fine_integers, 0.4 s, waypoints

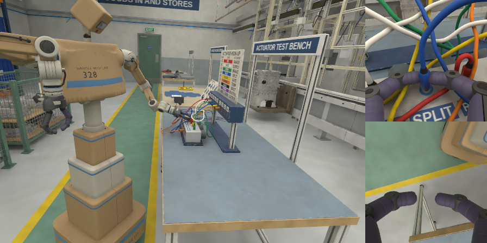R 298 -362 240, -1 0 -100, -29 96 0, 22, tips 0 -20 130, 0 19 131. L 425 514 108, 88 38 -29, 40 -92 -1, 6, tips 0 10 128, 0 -13 131. Base. Camera 1059 -750 550, -47 83 -32, 86 51 5
29830,-36170,24047,4628,-30979,1,2242,0,-1990,13013,0,1912,13063,42506,51368,10845,-22981,-4735,-16946,614,0,993,12786,0,-1281,13135,0,0,0

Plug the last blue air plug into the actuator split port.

29880,-36171,24021,4597,-30968,4,2234,0,-2008,13006,0,1897,13064,42499,51356,10844,-22972,-4693,-16925,2265,0,2100,13031,0,-1874,13020,22,-61,7
